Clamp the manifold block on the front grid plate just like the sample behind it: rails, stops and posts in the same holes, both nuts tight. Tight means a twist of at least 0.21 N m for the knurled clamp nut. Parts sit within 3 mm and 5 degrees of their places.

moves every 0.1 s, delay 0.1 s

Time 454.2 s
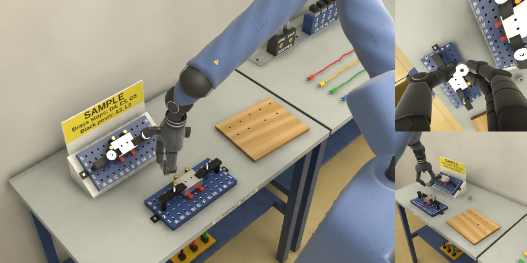C544 R478788511484599504476492597020t500477676i515520678m485520678e577636536

R511506475498476487500e481501480
R507510484498485490500
R503511492499492494500
R501508497
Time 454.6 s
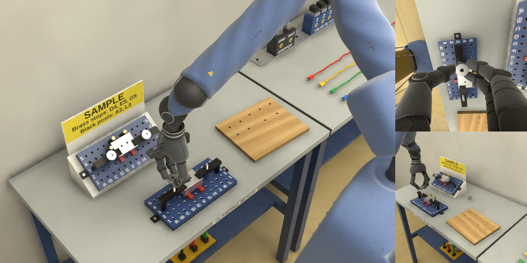C544 R483791502498600500443499582020t500477676i515520678m485520678e570635527

hold
hold
hold
R501501499
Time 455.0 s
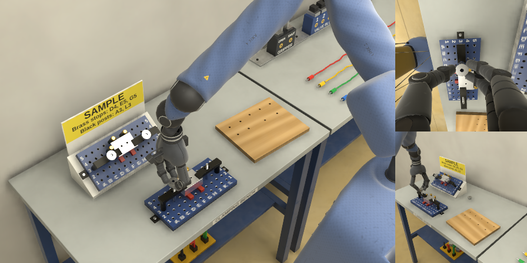C544 R483793501501600500441500581020t500477676i515520678m485520678e568636527

R502502499501500500500
R502501499
hold
hold
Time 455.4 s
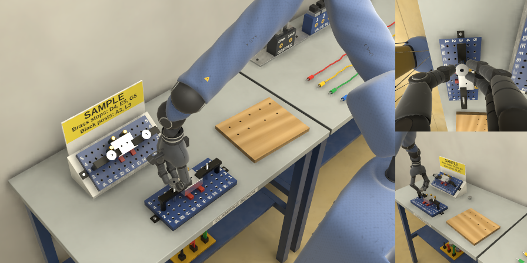C544 R484794501501600501441500581020t500477676i515520678m485520678e568637526

R500500499502500501500
R501501499503500503500
R501503499
R500505499
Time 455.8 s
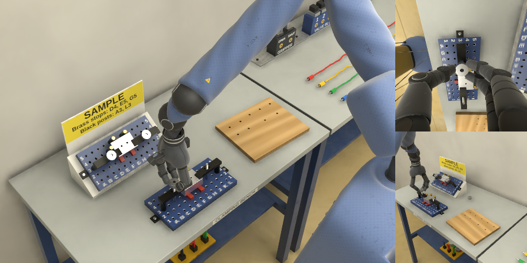C544 R484794501499600503441497581020t500477676i515520678m485520678e568636526

R500508499
R500510499
R500506499
hold
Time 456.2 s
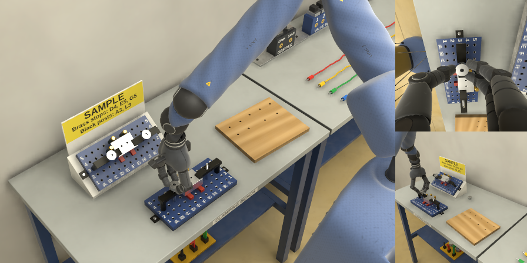C544 R484798501498600503441496581020t500477676i515521678m485520678e566638526

R501501499
hold
R501501499500504500500
R500501499500521500500
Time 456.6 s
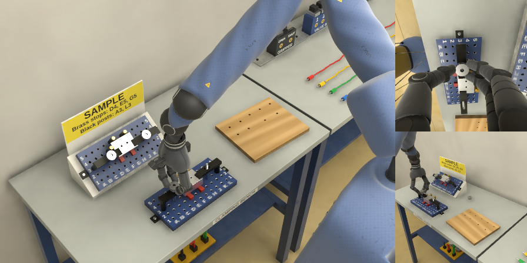C544 R484798501498600503441496581020t500478676i515521678m485520678e566638526

R500501499500541500500
R500500499500550500500e495515517
R500500499500552499500
R500500499500553499500
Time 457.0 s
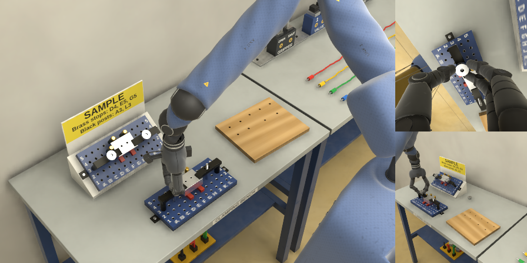C544 R483798501499600503486496599020t500477676i515521678m485520678e565642532

R500500500500553500500e496519520
R500500500500553500500
R500500500500552499500
R500500500500553499500e497521520
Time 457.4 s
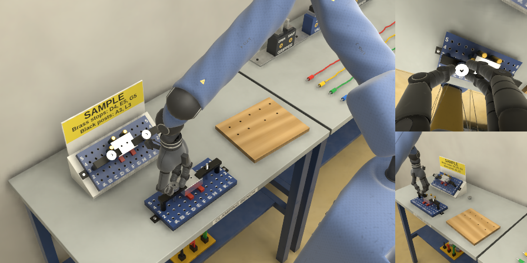C544 R483798501502600503558497581020t500477676i515520678m485519678e564649540

R500500500501553499500
R500500501501553499500
R500499501500552499500e500522521
R500499502500552500500
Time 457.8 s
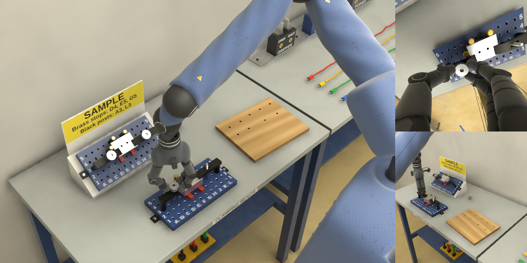C544 R483798501504600500598496517020t500477676i515520678m485519678e564657548

R501499501500553500500e502521520
R501499502500552499500
R501499502500550499500
R501499501500550499500e503519517
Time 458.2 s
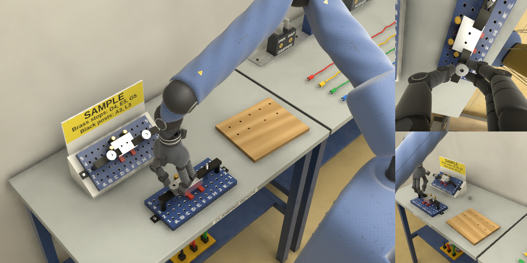C544 R483798502503600497583496445020t500477676i515520678m485520678e566666557

R502499502500550499500
R502499501501550499500
R502499501501550499500t500513496i500489496m500486495e502518513
R502499501500551499500
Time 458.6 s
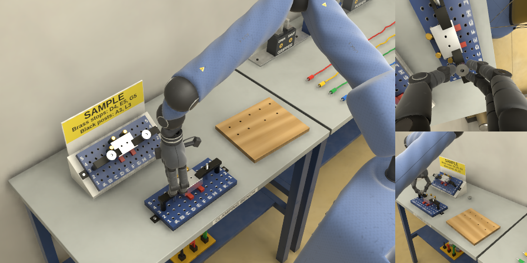C544 R483798502501600496526496403020t500478676i515521678m485521679e567673564

R502499501500551500500e503517512
R502499501500550500500
R502499500500550499500e500514508
R502499500500549499500
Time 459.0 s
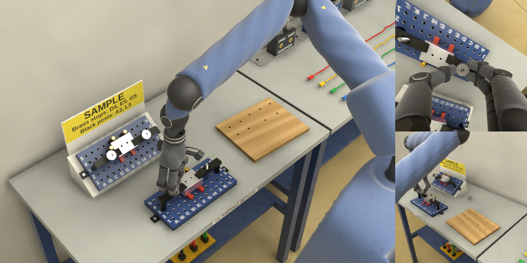C544 R483798502497600496454496411020t500479676i515522678m485521679e568680569

R502498500500548499500
R501498500500548499500e498512505
R501498500500549499500
R501499500501544500500t500508497i500491497m500490496e497508502
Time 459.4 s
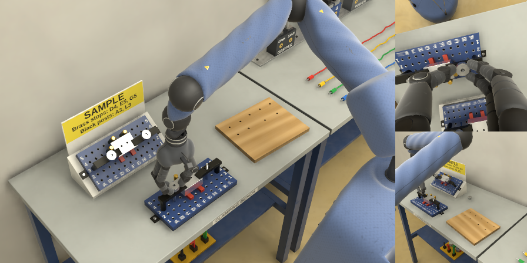C544 R484798502497600498407496463020t500479676i515522678m485521679e567685571

R501499501501527500500t500503499i500497499m500497499e499500499
R501498501501508500500t500499500i500501500m500501500e502487495
R500498501501485500500t500498500i500502500m500503500e503479491
R500498501501468500500t500497500i500503500m500504500
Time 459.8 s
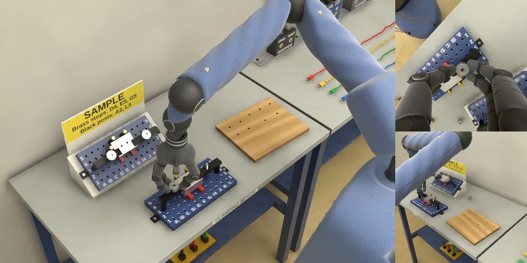C544 R484798501496600500400496502022t500477676i515523678m485521679e566685570

R500498500502459500500t500496500i500503500m500505500e502485493
R500498499502455500500t500496500i500503499m500505500
R499498498502452500500t500497500i500502499e500485491
R499498498502450500500t500498500
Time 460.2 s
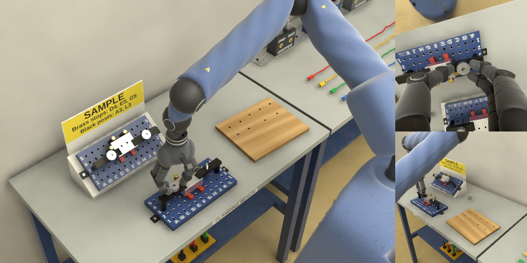C544 R484798502496600500414497449031t500473677i515528678m485526679e567677567

R499498499502451500500i500499500
R499499499502454499500i500499500m500500499
R499499499501456499500
R499499498501455500500
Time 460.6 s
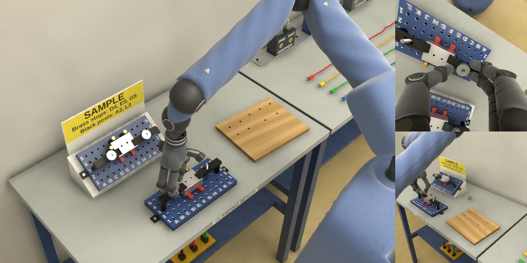C544 R484798502497600501468500405034t500471677i515528678m485528678e567671563

R499499499501453500500
R499498498502451500500
R499499498502450500500
R499499497501450500500e500486489
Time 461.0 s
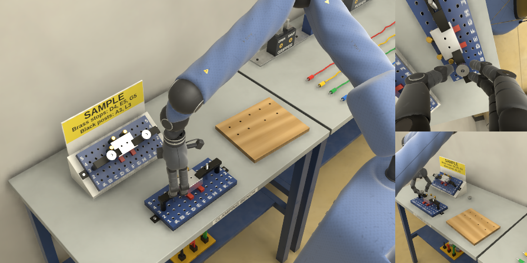C544 R483798502498600500536501407034t500471677i515528678m485528678e567667560

R499499498501451500500
R500499499501452500500
R500499498501451500500e500485487
R500499498501451500500
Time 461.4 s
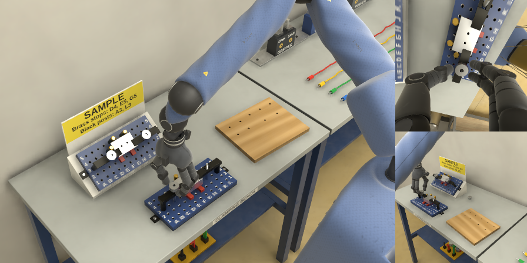C544 R483798502498600500589502455034t500471677i515528678m485528678e567661554

R499499498501450500500
R500499498501449500500e500486485
R500499498501449500500
R500499497500449500500e500485483
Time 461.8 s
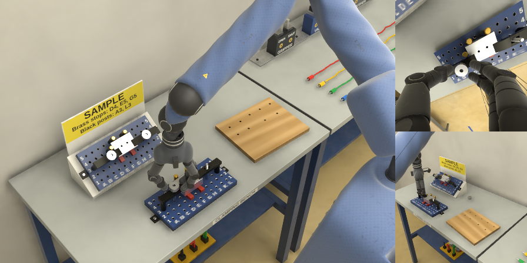C544 R483798502499600500596501527034t500471677i515528678m485528678e567653547

R500499498500449500500
R500499498500448500500
R500499498500448500500e499486482
R501499499501448500500
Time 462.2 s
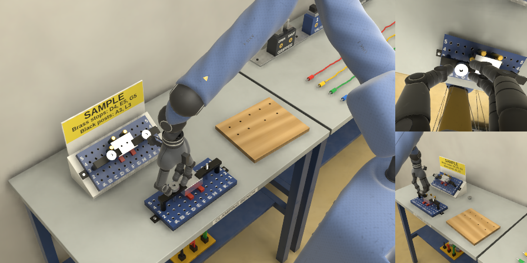C544 R483798501499600500551500586034t500471677i515528678m485528678e567647540

R501499498501449501500
R501499498500449500500e498488481
R501499499500449500500
R500499499500448500500
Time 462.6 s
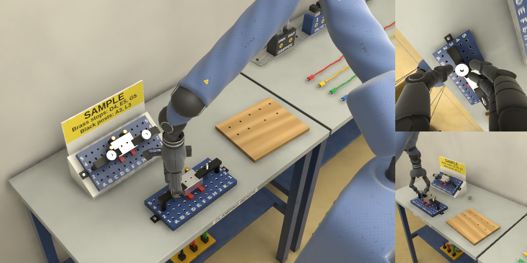C544 R484798501500600500477500597034t500471677i515528678m485528678e566640530

R500500499500453500500t500505500i500495500m500496500e497491479
R500498499500473500500
Rt500505500m500496500
Rt500505500i500495500m500496500
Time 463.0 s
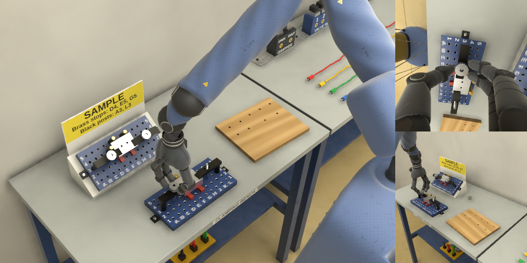C544 R484798501500600500425500566028t500474677i515525678m485525678e566636522

Rt500500499m500496500
Ri500499500m500496500
R500500499t500502499m500501500
Rt500509498i500496499m500498499
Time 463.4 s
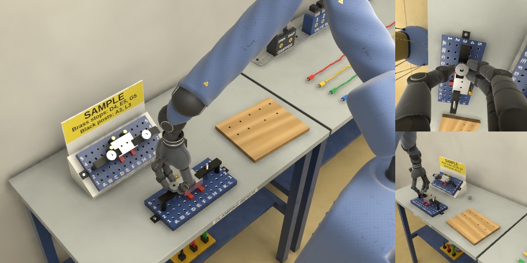C544 R484798501500600500425500566025t500475676i515522678m485522678e566636522

Rt500514496i500492497m500494497
Rt500515495i500489496m500490497
hold
hold
R500499499500521500500
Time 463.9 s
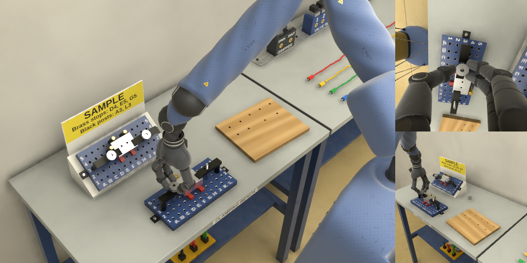C544 R484798501500600500425500566021t500478676i515521678m485521677e566636522

R499499499500543500500
R499499499500551500500
R499499499500552500500e499514522
R499499499500552499500
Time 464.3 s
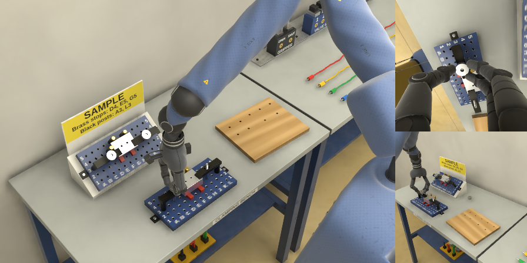C544 R483798501500600500473500596021t500478676i515521677m485520677e566640530

R499499500500552499500
R500499500500552500500e500517521
R500499500501552500500
R500499500500552500500
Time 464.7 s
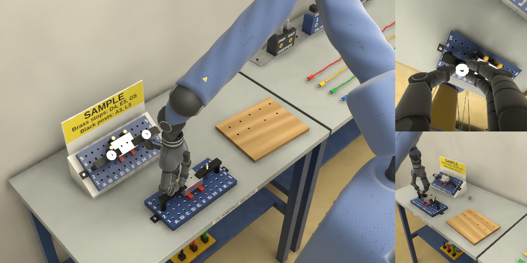C544 R483798501500600500548501588021t500477676i515521677m485520677e566646538

R500499501500552499500e499518519
R500499501500552499500
R500499501501552499500
R501499501501552500500e499517517
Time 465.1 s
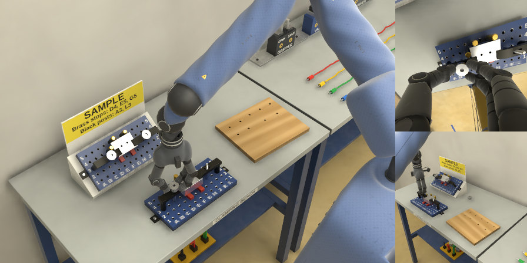C544 R483798501500600499596500530021t500477676i515521677m485520677e566653546

R501499501500552500500
R501499501500551499500e499516515
R502499501500550499500
R502499500501550499500
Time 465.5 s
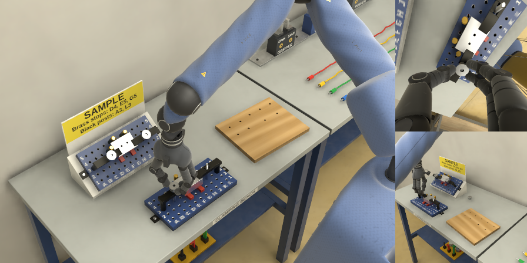C544 R483798502500600500590500456021t500477676i515521677m485521678e566660554

R502499501500549499500e499517512
R502499500500549499500
R502499500500549499500
R502499500500549499500e499516511
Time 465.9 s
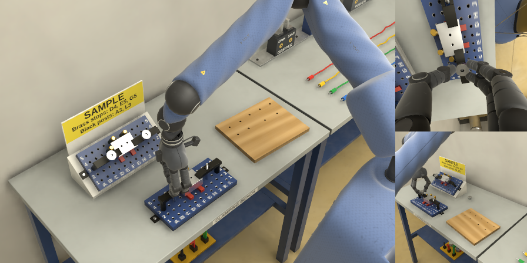C544 R483798502500600500537500407021t500478676i515521677m485521678e566667559

R502499500500549499500
R502499499501550499500
R502499499501550500500e498516509
R502499498500549500500
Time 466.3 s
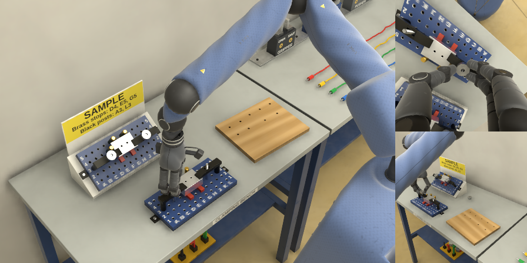C544 R483798502500600500465500406021t500479676i515522678m485522678e566674563

R502499498500549499500e498515508
R501499499500550499500
R501499499500550499500e498514506
R500499499500542500500t500507498i500493498m500494498
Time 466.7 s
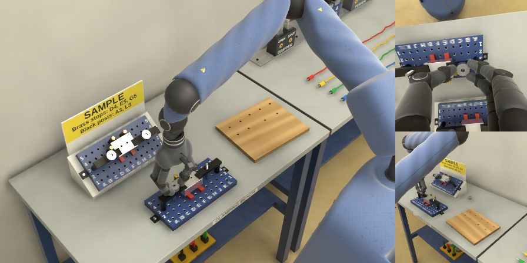C544 R484798502500600500412500453021t500479676i515522678m485522678e565680567

R500499499500524500500t500501500i500499500m500499500e499502500
R500499500500501500500t500499500i500501500m500502500e500491495
R499499500501475500500t500498500i500502500m500503500e500486492
R499499500501457500500t500497500i500503500m500504500
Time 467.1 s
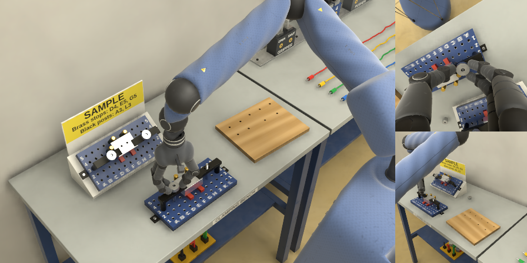C544 R484798502500600500403500474024t500477676i515524678m485523678e565681567

R499499499500451500500t500496500i500503500m500504500e501486492
R500499499500450500500
R499498498500450501500
R499499498500450500500t500498500e501486492
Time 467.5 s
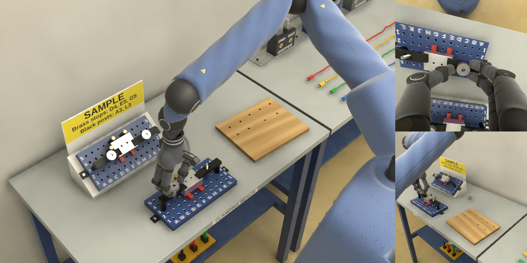C544 R484798502500600500444500417031t500473676i515528678m485527678e566674564

R499499498500450500500
R499499498500450501500e500485489
R499499499500451501500t500499500
R500499499501451501500
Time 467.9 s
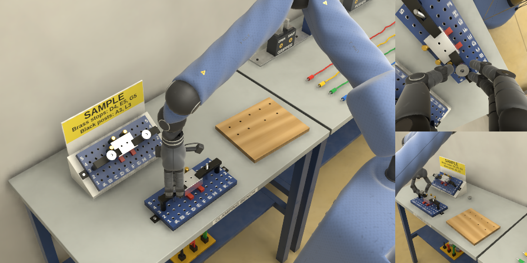C544 R483798502500600500515500401033t500472676i515528678m485527678e566668559

R500499498501451500500e500485488
R499499498500450500500
R499499498500450500500e500484486
R500499498500451501500
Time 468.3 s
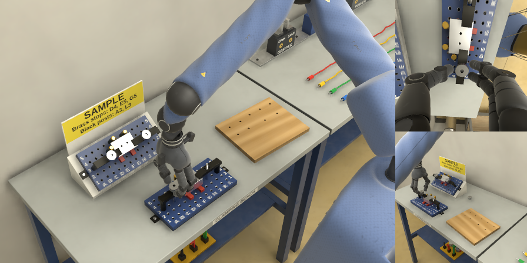C544 R483798502500600500577500436034t500471677i515528678m485527678e566661554

R500498497500450501500e501484486
R500499497500449500500
R499499498500448500500e499485483
R499499498500448501500
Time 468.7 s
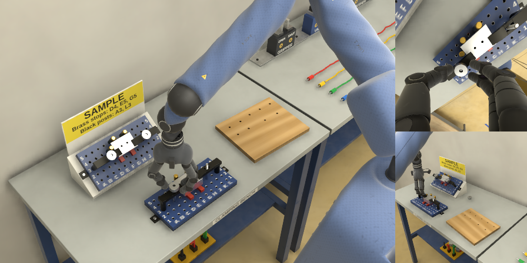C544 R483798501500600500600500506034t500471677i515528678m485527678e566654547

R500499498500448501500
R501499498500448500500e499486482
R500499498500448500500
R500499498500448501500e499485480
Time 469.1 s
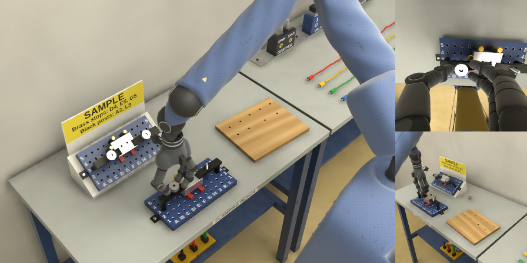C544 R483798501500600500567500574034t500471677i515528678m485527678e566647539

R501499498500448501500
R501499499500448500500
R501499499500448500500e498489480
R500499499500448501500
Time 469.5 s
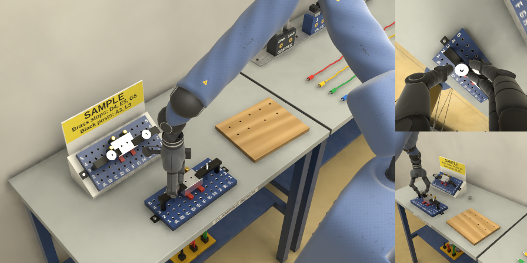C544 R483798501500600500496500600034t500471677i515528678m485527678e566641530

R501499499500448500500e498489477
R501499499500449500500t500501500i500498500m500499500
R501499499500463500500t500505500i500494500m500495500
R501499499500484500500
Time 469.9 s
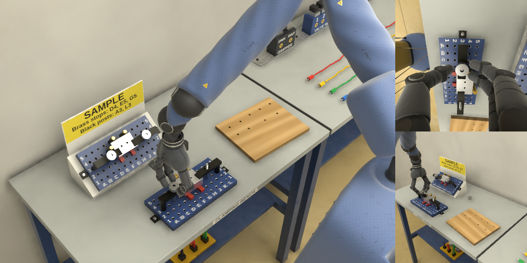C544 R484798501500600500429500571033t500472676i515527678m485527678e565635520

Rt500505500i500494500m500495500
Rt500505500i500494500m500495500
R500499499t500500501i500499499m500495500
Rt500503498i500497498m500498499
Rt500509497i500493497m500495498
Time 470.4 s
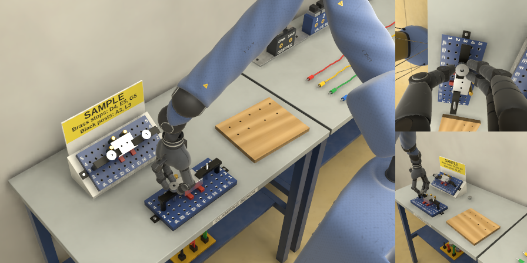C544 R484798501500600500425500566023t500476677i515522679m485522679e565634518

R500499499500513500500t500511496i500491497m500494497
R500499499500534500500t500509497i500492498e500508516
R499499499500548500500t500509497i500492498m500493498
R499499499500552500500t500511496i500491497
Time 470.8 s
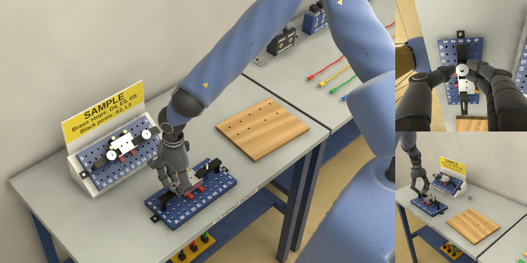C544 R484798501500600500449500586021t500477676i515521678m485521678e565636521

R499499499500552500500t500512495i500490497m500492497e500514524
R500499499500552500500t500514495m500491497
R500499499500552499500
R499498500500552499500e500516521
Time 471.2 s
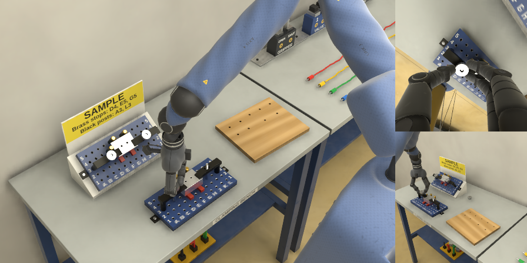C544 R483799501500600500523500597021t500477676i515521678m485520677e566641532

R500499500500552500500i500490497
R500498500501552500500
R500498500500551499500e498516519
R500499500500552499500
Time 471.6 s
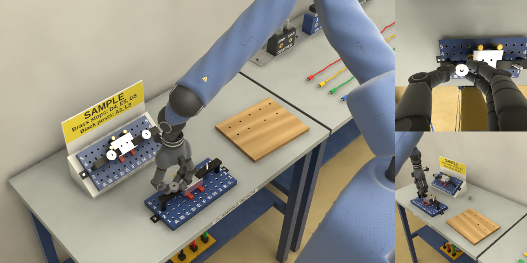C544 R483799501500600500584500554021t500477677i515520678m485520677e566648541

R500498501500552500500
R501498501500552500500e500517517
R501499501500551499500
R501498501500551499500
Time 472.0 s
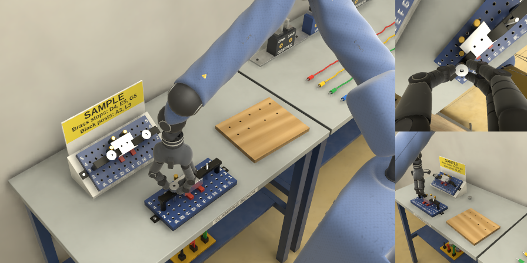C544 R483799501499600499598500480021t500477677i515520678m485520678e566655549

R501498501500551499500e499517514
R501499501501550499500
R502499500501550499500
R502498500500550500500e499517513
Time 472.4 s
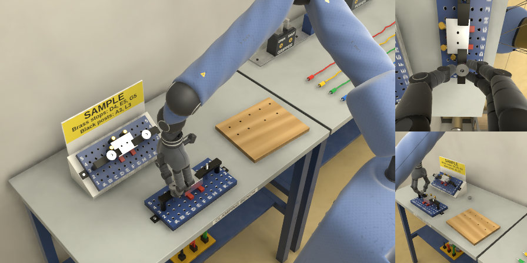C544 R483799502500600500558500418021t500478676i515521678m485521678e566662555

R502498500500549500500
R502498500500549499500
R502499499500549499500e499516510
R502499499500549499500
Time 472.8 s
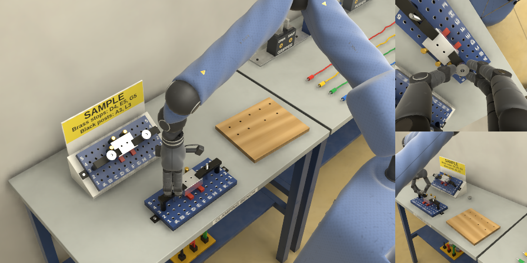C544 R483799502500600499488499401021t500478676i515521678m485522678e566670561

R502498499500549499500
R501499499500549499500e498515508
R501499499501549500500t500512495i500488496m500489496
R501498499501550500500
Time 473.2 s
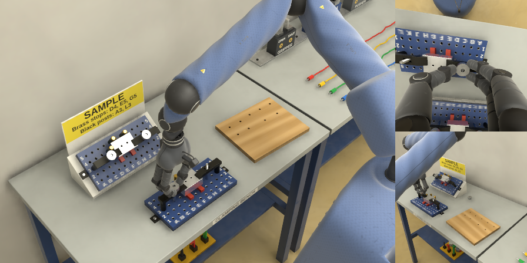C544 R484799502500600499425500434021t500479676i515522679m485522678e566676565

R500498499500546499500t500509497i500490497m500491497e498514507
R500499499500530499500t500503499i500497499m500497499e499503501
R500498499501509500500t500499500i500501500m500501500e500492495
R500497500501483500500t500498500i500502500m500503500
